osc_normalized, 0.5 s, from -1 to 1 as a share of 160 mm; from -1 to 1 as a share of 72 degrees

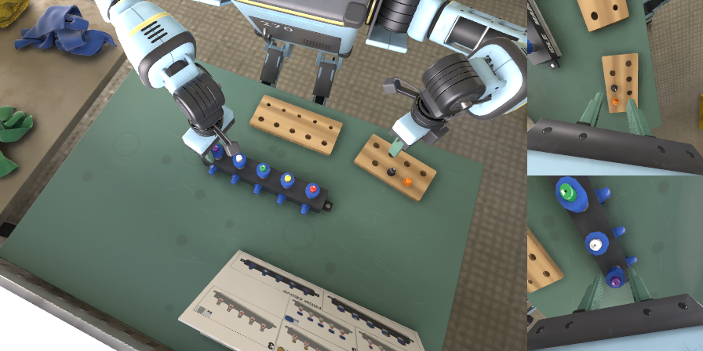R 531 -71 922, 0 0 -100, 95 -30 0, 42. L 420 331 989, 0 1 -100, -80 59 1, 41. Base. Camera 819 155 1628, -34 -13 -93, -32 95 -1

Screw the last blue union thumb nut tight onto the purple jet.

[-0.003, 0.002, -0.002, 0.000, 0.000, 0.283, 0.25, 0.000, 0.000, 0.000, 0.000, 0.000, 0.000, 0.25, 0.000, 0.000, 0.000]
